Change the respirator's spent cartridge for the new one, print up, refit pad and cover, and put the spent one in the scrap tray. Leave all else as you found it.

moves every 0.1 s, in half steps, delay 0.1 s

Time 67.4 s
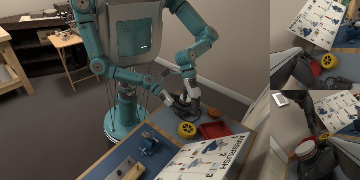C541 R570658404591541502502499400084t516498625i522595626m505600626e457623443 L568637380512599499467505594053t515499625i515407625m506456574e601591464

L495516437498432513500e418502437
L496532440496432512500e408498438
L496546453496446509500
L498550472497470505500
L501540489499488502500
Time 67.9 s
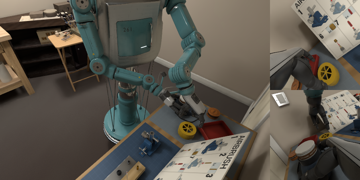C541 R570658404591541502502499400084t516498625i522595626m505600626e458623443 L566645366500600501421500562053t515499625i515407625m506456574e578592449

L502520496498496499500
hold
hold
hold
Li500499500m500500501
Lt500503500i502496500m499499512
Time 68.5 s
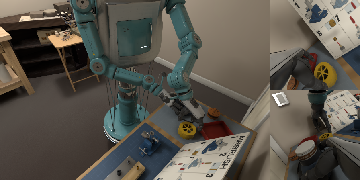C541 R570658404591541502502499400084t516498625i522595626m505600626e458623443 L567649365500600500419500559053t515499625i515407625m506456574e574593447

Lt500508499i504492500m498489533
Lt500511499i505492500m498461548
Lt500510498i504491499m498441539
Lm499447520
Lm500474503
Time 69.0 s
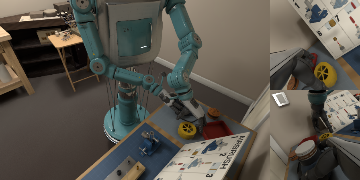C541 R570658404591541502502499400084t516498625i522595626m505600626e458623443 L567649365500600500419500559092t515511623i520396625m504413625e574593447

Lm500489499
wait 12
Rt499530500m500486501
hold
hold
hold
hold
hold
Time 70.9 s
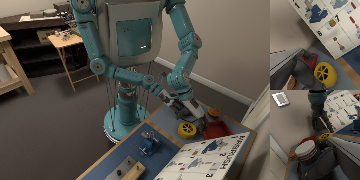C541 R570658404591541502502499400084t516498625i522595626m504600626e458623443 L567649365500600500419500559096t515512623i521395625m504394625e574593447

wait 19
L499522502t500494502i500503501m500503500
R500504500e500498491 L499544502i500505501m500505500
R500506500e500498491 L499550502
L500542500i501500500m501500500
R500506500 L500524500t500493501i501499499m500501500
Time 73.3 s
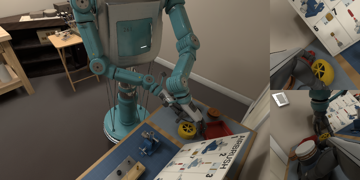C541 R570658404591541502502499400084t516498625i522595626m505600626e457622442 L566657365500600501419500559091t515506625i520403627m504398625e571595448

Lt500499500i501495499m500502500
Lt500499500i500496499m500501500
Lt500492501i500501500m500504500
Lt500483502i499508502m500506501
Lt500498499i500500499m500505500
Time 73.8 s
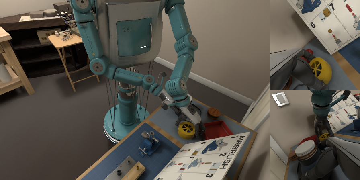C541 R570658404591541502502499400084t516498625i522595626m505600626e457622442 L566659365500600500419500559084t515500626i521402627m504401625e570595448

Lt500498498i500503498m500508500
Lt500509499i500495499m500502500
Lt501491501i500506501m500506500
Lt501476499i500516501m500510499
Lt500497499i500504499m500505500
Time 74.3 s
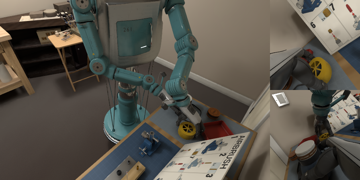C541 R570658404591541502502499400084t516498625i522595626m505600626e457622442 L566659365500600500419500559079t515499625i521402626m504407626e570595448

Lt500506499i500495499m500501500
Lt500493501i500501501m500505500
Lt501478500i500511502m500508499
L501498498t501472499i499517502m500510499
L501478498t501474497i499515500m501512498
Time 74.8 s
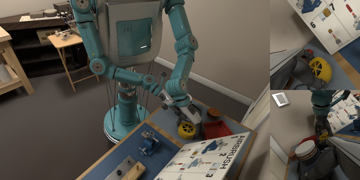C541 R570658404591541502502499400084t516498625i522595626m505600626e457622442 L566659365500600500419500559071t516494626i521408627m504410625e570595448

L500450500m501513498
L503424504i500515500
L502410510e540480500
L505414534t500474498e554486513
L508430564502498501500
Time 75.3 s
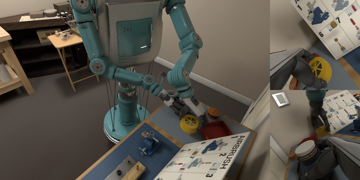C541 R570658404591541502502499400084t516498625i522595626m505600626e457622442 L567644366500600500419500559069t516494625i521409627m504411625e577592448

L513458591
L513484609502496501500
L512498615
L513502609502496501500e550520570
L512510584e538512555
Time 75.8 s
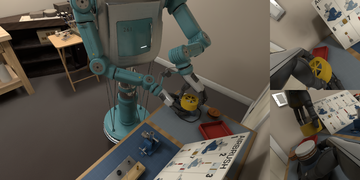C541 R570658404591541502502499400084t516498625i522595626m505600626e457622442 L569634390500600500418500557069t515494625i521409627m504411625e593597462

L506518555503498499500
R500506500 L502514528
hold
hold
hold
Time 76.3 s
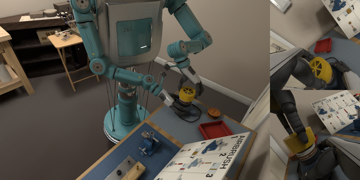C541 R570658404591541502502499400084t516498625i522595626m505600626e457622442 L571636404500600500417500556069t515494625i521409627m504411625e599599471

hold
Rt497530500m500486500 L503512499503500504500
L503522499504500506500
L505528498504500506500
L505528498504500506500
L504522497
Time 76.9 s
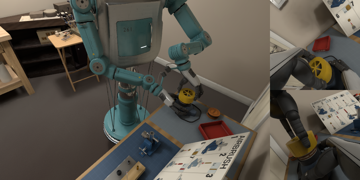C541 R570658404591541502502499400084t516498625i522595626m505599626e457622442 L571640403497600503417496556069t515494625i521409627m504411625e598600472

L503514499
L497508501
L496504503
L495502502
L496502503
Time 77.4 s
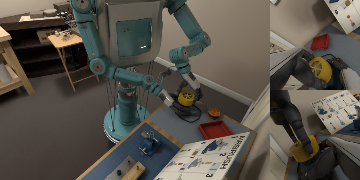C541 R570658404591541502502499400084t516498625i522595626m505599626e458622442 L571643404495600504417494556069t515494625i521409627m504411625e598601473

L497502501497500496500
L497504501496500494500
L500506500496500494500
L501506498496500496500
Lt502474497i499513500m500511499
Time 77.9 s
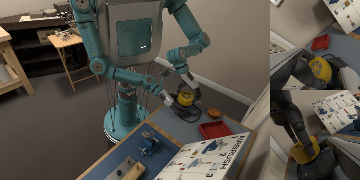C541 R570658404591541502502499400084t516498625i522595626m505600626e458622442 L571644404500600501417499556069t515494625i521410627m504411625e597602474

L501502498500500500500
hold
hold
L501502498500546500500
L503502499500592500500e572458549
L503502499502610501500t504473498
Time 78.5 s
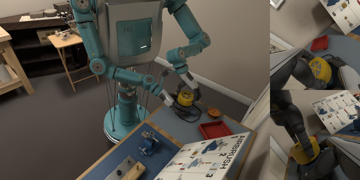C541 R570658404591541502502499400084t516498625i522595626m505599626e458622442 L571644404500600500425500566069t514495625i521410627m503411625e600601476

L503504499502610501500
L503504499501608503500e556436539
L500504500501606503500
L500504500501596503500e533436496
L501504498501584503500t500474498
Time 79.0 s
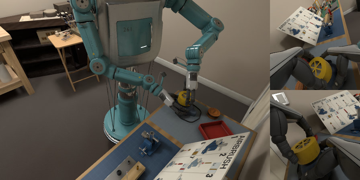C541 R570658404591541502502499400084t516498625i522595626m505599626e458622442 L571644404501600501515499599069t516495625i521410627m503411625e616585486

L503504499501578503500
L503504499502576501500
L503504499502576501500
L501504498502580501500
L501504498500592500500
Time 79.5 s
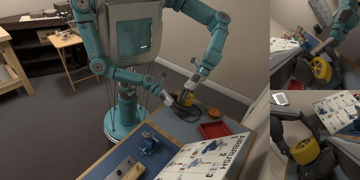C541 R570658404591541502502499400084t516498625i522595626m505599626e458622442 L571644404500600501582500558069t516494625i521409627m504411625e617578477

L501504498500604500500
L501504498500612500500
L501504498502612501500
L499504497503612499500e418486404
L499502497501602498500t498474498
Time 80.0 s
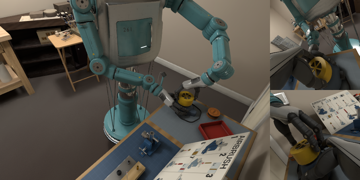C541 R570658404591541502502499400084t516498625i522595626m505599626e458622442 L571645403500600500597500475069t516494625i521409627m504411625e605579460

L501502498500562500500e453484452
hold
L502502501501504498500
L501502498
L501502498
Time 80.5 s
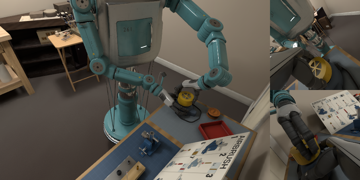C541 R570658404591541502502499400084t516498625i522595626m505599626e458622442 L571645403500600500574500433069t515494625i521409626m504411625e595576449

Lt499482499i500510501m501508500
Lt500495500i500503500m500503500
L501502498500498500500t500501500i500499500m500499500
L501502498500496500500t500502500
Lt500502500i500499500m500499500
L500502500500498500500t500502500i500498500m500498500
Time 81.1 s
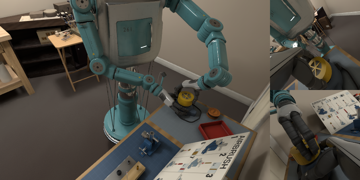C541 R570658404591541502502499400084t516498625i522595626m505599626e458622442 L571645403500600500575500434073t515495625i521407626m504409625e595576449

L500502500500496500500t500507500i499496500m500492500
Lt500508500i499495500m500491500
L502500501500488500500t500508499i500494499m500494500
Rt496530499i499481500 L500500500500450500500
L500500500500412500500i500499499
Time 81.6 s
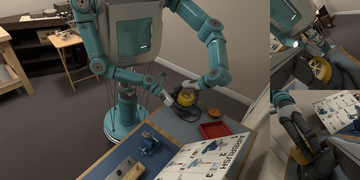C541 R570658404591541502502499400084t516498625i522595626m505599626e458622442 L571645403500600500578500438088t515504625i521401626m504400625e596576450

L502500501500394500500e576506585
L502498501499390502500i500501500
L499498502499392502500
L500498500500396500500e549484576
L499498502500406500500
